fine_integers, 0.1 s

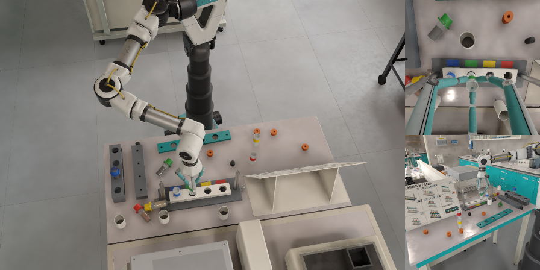R 585 -316 98, 0 3 -100, 70 71 2, 23, tips 0 -18 199, 13 8 199, -18 11 200. Base. Camera 1296 -630 1624, -50 25 -83, 44 90 1
58538,-31572,9838,-11927,-28979,-469,2285,0,-1758,19863,1294,780,19908,-1783,1068,19955,0,0,0

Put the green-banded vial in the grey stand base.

58539,-31617,9291,-11942,-29022,-578,802,0,-556,19530,-215,-124,19366,-173,56,19382,-10,4,0
